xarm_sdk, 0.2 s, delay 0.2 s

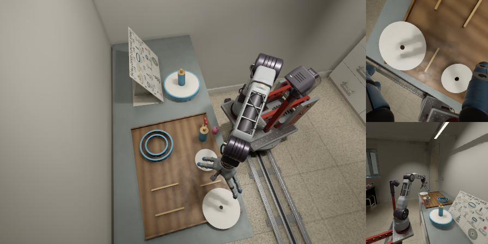R 787 380 128, 18 10 -98, 35 -94 -3, 126, tips 18 -101 127, 18 101 131, -18 102 129, -18 -102 129. Base. Camera 1014 509 1001, -20 -46 -87, -91 42 -1
arm.set_servo_cartesian([787.3, 379.6, 127.7, -178.2, -11.7, 20.0])
arm.set_gripper_position(850)
arm.move_thumb(18.1, -101.0, 127.1)
arm.move_index(18.4, 100.9, 130.7)
arm.move_middle(-18.4, 102.2, 128.7)
arm.move_ring(-18.4, -102.5, 128.6)
base.move(0.0, 0.0, 0.0)

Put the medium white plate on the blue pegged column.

arm.set_servo_cartesian([809.4, 467.1, 88.7, -179.7, -2.1, 25.0])
arm.move_thumb(18.1, -101.4, 126.7)
arm.move_index(18.4, 105.4, 126.2)
arm.move_middle(-18.4, 102.6, 128.8)
arm.move_ring(-18.4, -102.7, 128.9)
base.move(0.0, 0.1, 0.0)
